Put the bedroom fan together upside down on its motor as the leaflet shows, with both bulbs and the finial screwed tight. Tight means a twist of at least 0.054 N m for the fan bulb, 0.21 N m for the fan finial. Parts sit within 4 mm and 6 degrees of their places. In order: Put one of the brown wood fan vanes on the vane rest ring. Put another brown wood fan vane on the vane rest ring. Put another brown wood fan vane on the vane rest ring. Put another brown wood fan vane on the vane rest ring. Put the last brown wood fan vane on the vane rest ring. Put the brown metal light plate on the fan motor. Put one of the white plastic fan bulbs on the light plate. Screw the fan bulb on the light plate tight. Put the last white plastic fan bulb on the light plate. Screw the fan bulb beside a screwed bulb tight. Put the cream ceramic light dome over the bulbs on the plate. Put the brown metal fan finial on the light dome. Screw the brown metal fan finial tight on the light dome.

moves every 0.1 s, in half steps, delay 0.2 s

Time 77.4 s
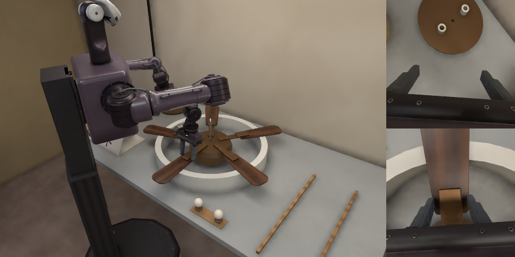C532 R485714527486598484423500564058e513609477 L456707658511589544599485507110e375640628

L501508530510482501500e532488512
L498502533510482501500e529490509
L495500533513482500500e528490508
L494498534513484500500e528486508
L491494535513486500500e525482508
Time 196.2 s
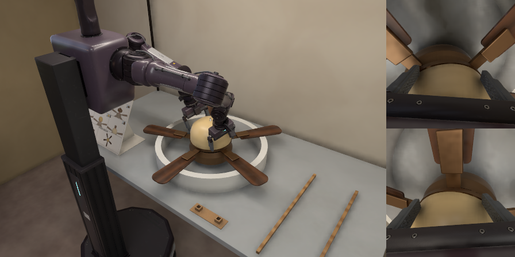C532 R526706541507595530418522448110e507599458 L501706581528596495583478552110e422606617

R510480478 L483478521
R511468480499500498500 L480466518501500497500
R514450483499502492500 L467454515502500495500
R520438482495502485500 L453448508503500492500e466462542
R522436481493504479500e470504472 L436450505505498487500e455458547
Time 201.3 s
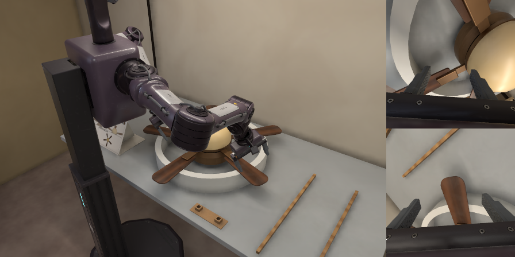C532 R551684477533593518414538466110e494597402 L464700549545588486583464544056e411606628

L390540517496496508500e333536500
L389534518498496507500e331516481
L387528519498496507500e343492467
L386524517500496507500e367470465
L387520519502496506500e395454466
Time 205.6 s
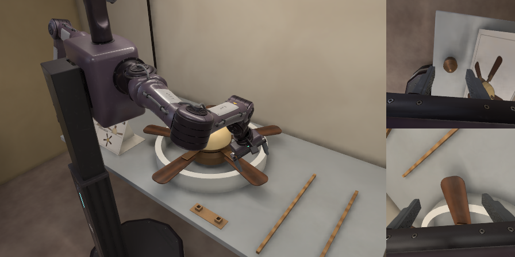C532 R551684477533593518414538466110e495597402 L320728610500600500562500579055e340588613

L498528497
L499524498
L499518498
L499512498
hold
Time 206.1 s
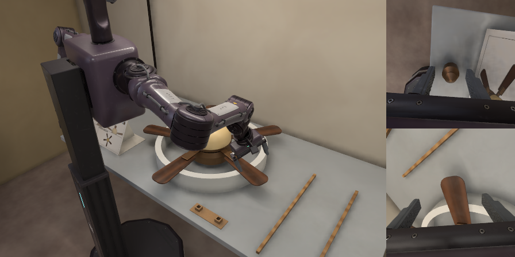C532 R551684477533593518414538466110e495597402 L320736610500600500562500579055e342596615

hold
L499502498500500500460
L499502498500500500460
L499502498502500499460
hold
L499502498500500500460
L500502500500500500465
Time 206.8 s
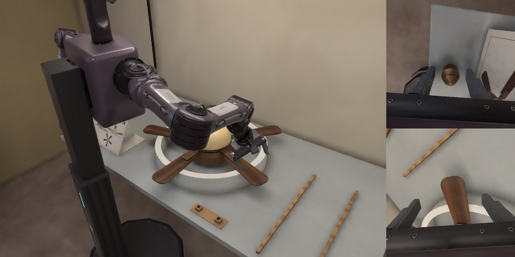C532 R551684477533593518414538466110e495597402 L320737610500600500562500579042e342597615

hold
hold
hold
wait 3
L499490498
L500476497
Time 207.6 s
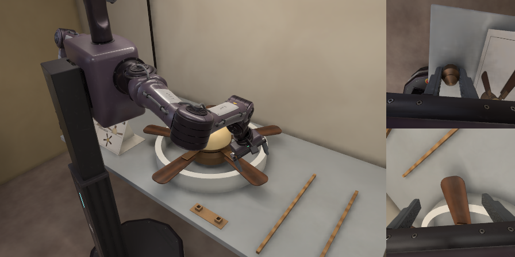C532 R551684477533593518414538466110e495597402 L320737610500600500562500579029e342596615

L502456496498496501500
L507436492498490501500
L518416484496482501500
L529406476492474503500
L545410469491462504500e506396461
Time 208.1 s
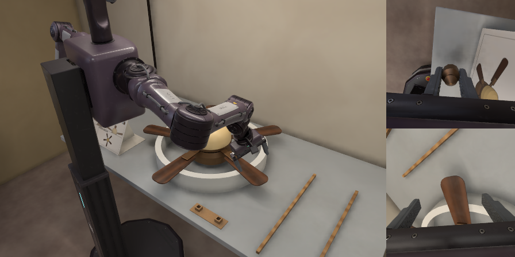C532 R551684477533593518414538466110e495597402 L321725609499600499557501582029e339579611

L561420462486452505500
L577434456483446508500
L587448453483444510500
L594458452483446510500
L598462454483452510500
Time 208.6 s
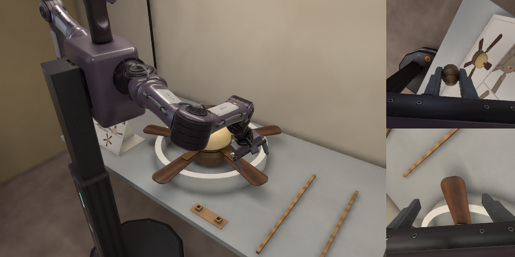C532 R551684477533593518414538467110e495597402 L338702600496599487518513597029e342558601

L599466456483460510500
L601468458483466510500
L605468460484470509500
L605470464486476508500
L605470467485480506500
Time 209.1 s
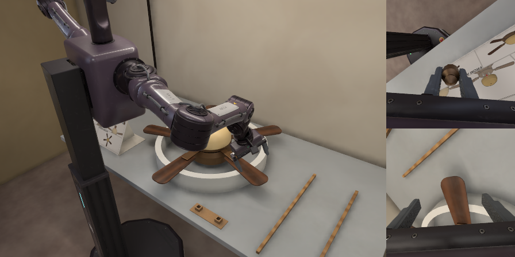C532 R551684477533593518414538466110e495597402 L366691588495595470477528593029e341557601

L606470468486482505500
L606472471488486504500
L610474473488488504500
L609476476491490504500
L608478477492492503500
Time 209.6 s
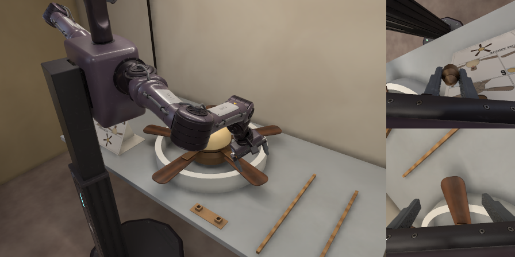C532 R551684477533593518414538466110e495597402 L396682580495590457460537584029e342577612

L598482482494494502500
L586486486496496501500e567614533
L579490486497496500500e576576528
L573492488e577540527
L570492490502498499500e576516526
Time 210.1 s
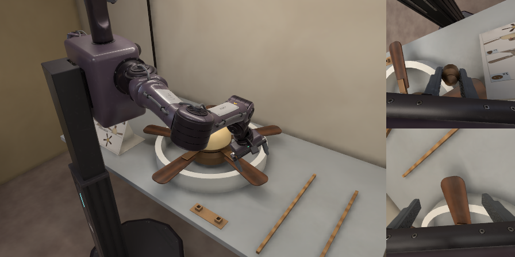C532 R551684477533593518414538466110e495598402 L424676575496587452454542579029e358609623

L571492492503498498500e578508522
L587492490505498496500e597506520
L603492488506498498500e619490519
L612490486510500497500e625466514
L614488485514502495500e630448503
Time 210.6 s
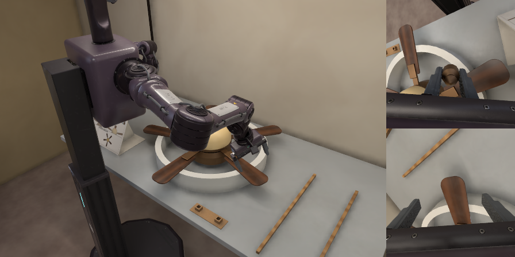C532 R551684477533593518414538466110e495598402 L447674573498589454453540579029e384611630

L611488482516504495500e627432490
L608488482521504494500e629422476
L607486480524504495500e627414456
L608486477526506495500e625414437
L608488477529508496500e619434422
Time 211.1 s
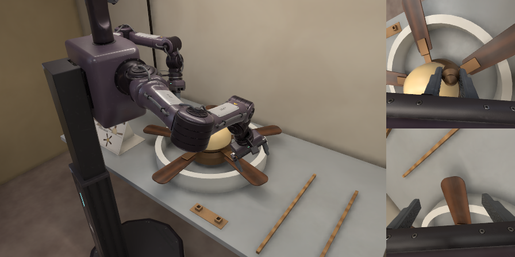C532 R551684477533593518414538467110e494597401 L479670569499595468457528586029e420592625

L604492475528510497500e610446406
L589500476525510497500e592456402
L572506479522508496500e572474409
L549508486516506498500e550490430
L528510491509504498500
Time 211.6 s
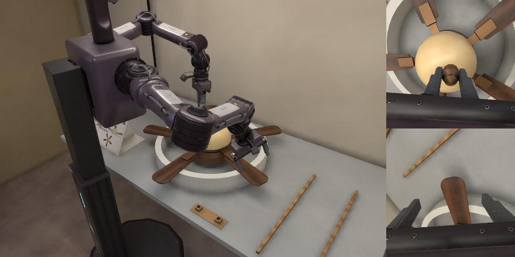C532 R551684477533593518414538467110e494598401 L507669563499600494464506593029e448579601

L509508496504502499500
hold
hold
hold
hold
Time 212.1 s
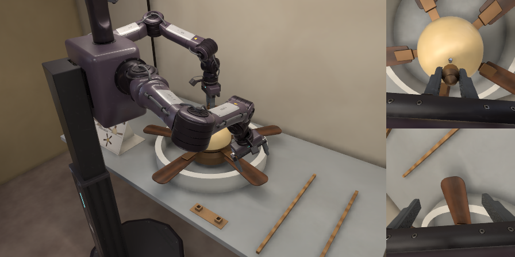C532 R551684477533593518414538466110e494597402 L513670561500600500466499594029e452579595

L497500500
L496500501
L494500502
hold
hold
hold
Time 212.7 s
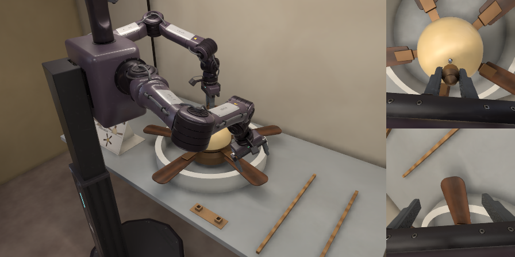C532 R551684477533593518414538467110e494597401 L513670561499600500466500594029e451579596

L498514501
L498530501
L498542501
L499544498
L499536498
L497522500
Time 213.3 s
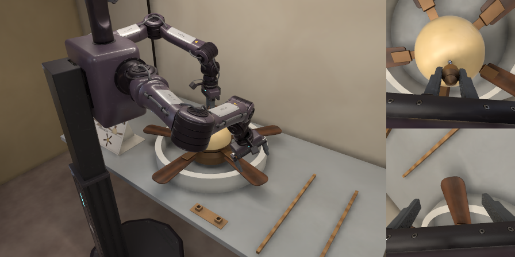C532 R551684477533593518414538467110e494597401 L514677561499600500466500594029e453584595

L496510501
L496504501
hold
hold
hold
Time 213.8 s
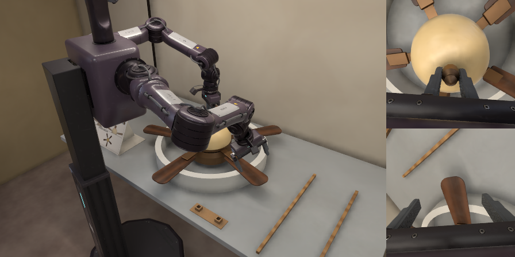C532 R551684477533593518414538467110e494597401 L514681561499600500466500594029e453586595

hold
L497502500
L497506500
L497510500
L496510501
L497510502
L497512502
L496510501
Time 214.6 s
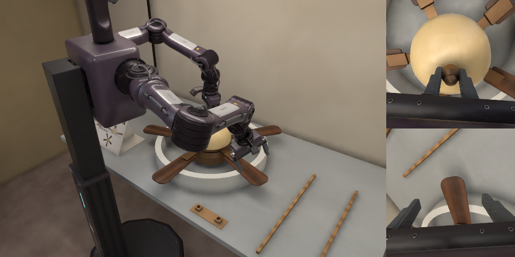C532 R551684477533593518414538467110e494597401 L514683561499600500467500594029e454587595

L496506501
hold
hold
L497502502500544500500e503482490
L497502502500588500500
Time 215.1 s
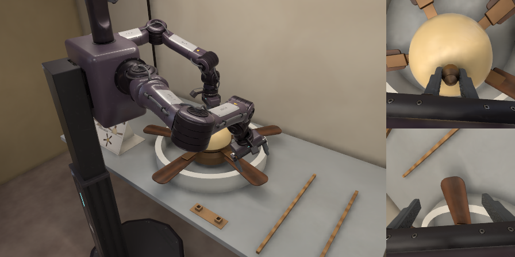C532 R551684477533593518414538467110e494597402 L514684561500600500467500594029e454588595

L497502502500602500500e504468482
L497502502500602500500
L497502502500604500500
L498502504500604500500e503466478
L498502504500604500500
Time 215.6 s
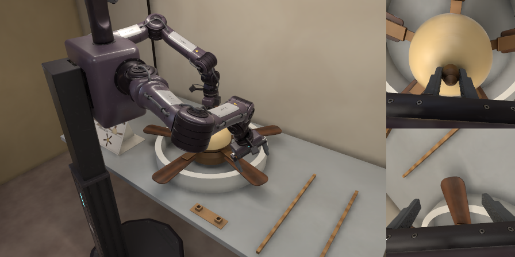C532 R551684477533593518414538467110e494598402 L514684560500600500554500584029e454580591

L498502504500602500500e502488489
L498502504500604500500e500500497
L499502506499604498500e500500500
L499504506499604498500e502500499
L499504506500604500500e502500496
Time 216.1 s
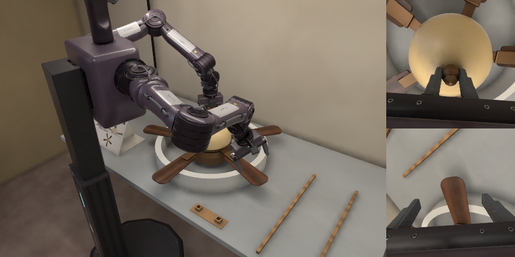C532 R551684477533593518414538467110e495598402 L513684560500600500600500501029e454576589

L501504504502604499500e501496494
L501504504500602497500e502500496
L501504504499602498500e502502499
L501504504499604498500e502500496
L502504503499604498500e502500496
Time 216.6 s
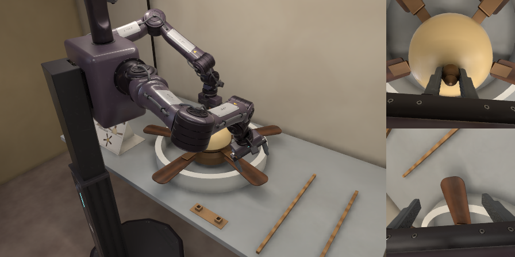C532 R551684477533593518414538467110e495597402 L513685560500600500556500417029e455576589

L502504503500604497500e502502499
L502504503499604498500e502502499
L502504503499604498500e502504499
L502504503499604498500e500502500
L503504500499602498500e502504499
